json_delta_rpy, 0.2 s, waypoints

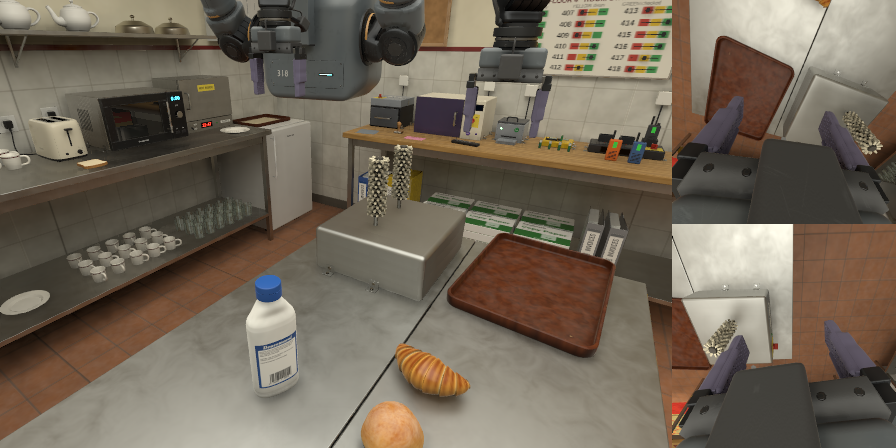R 316 58 451, 0 0 -100, 0 -100 0, 94. L 349 519 414, 0 0 -100, 0 -100 0, 94. Base. Camera 1068 536 537, -83 -37 -42, -41 91 0

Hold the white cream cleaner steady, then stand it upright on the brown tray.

{"right": {"position": {"x": -0.1, "y": -2.1, "z": -0.2}, "rotation": {"roll": -0.1, "pitch": 0.0, "yaw": 0.0}}, "left": {"position": {"x": 0.0, "y": -2.2, "z": -1.2}, "rotation": {"roll": -0.1, "pitch": 0.1, "yaw": 0.0}}, "base": {"forward": 3.4, "left": 10.8, "turn_left": 1.0}}
